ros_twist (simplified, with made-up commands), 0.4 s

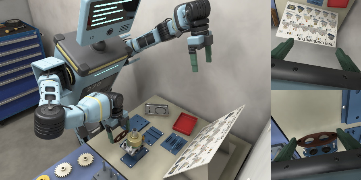R 389 -118 71, 19 0 -98, 0 100 0, 103. L 623 125 471, 32 0 -95, 0 100 0, 110. Base. Camera 894 -598 833, -54 62 -57, 74 67 3

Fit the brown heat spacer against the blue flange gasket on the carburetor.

right_twist: {linear: {x: 0.012, y: 0.002, z: 0.005}, angular: {x: 0.00, y: 0.00, z: 0.00}}
right_gripper: {position: 0.099}
left_twist: {linear: {x: 0.000, y: 0.000, z: 0.000}, angular: {x: 0.00, y: 0.00, z: 0.00}}
left_gripper: {position: 0.110}
cmd_vel: {linear: {x: 0.000, y: 0.000}, angular: {z: 0.000}}
